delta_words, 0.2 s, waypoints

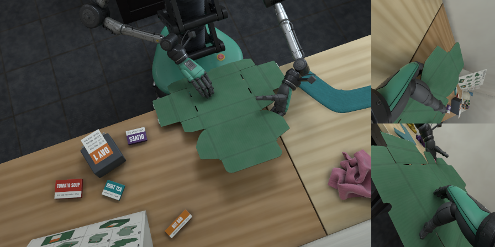R -15 1377 668, 14 93 -35, 73 -34 -60, 96, tips 16 -15 121, 21 106 124, 4 106 125, -13 107 122, -28 104 102. L 212 1292 514, -92 -7 -39, -25 -66 70, 96, tips 15 12 123, 21 -106 124, 4 -107 125, -13 -107 122, -28 -104 102. Base. Camera 2180, -5 94 35, 100 5 0

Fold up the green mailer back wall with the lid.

R left 1 down 6 near 2 tipaway 10 tipleft 4t500499500i500500500m501504501r500500500l500500500 L left 2 up 4 away 3 tipnear 1 tipright 2i500500500m500499500 B500500500
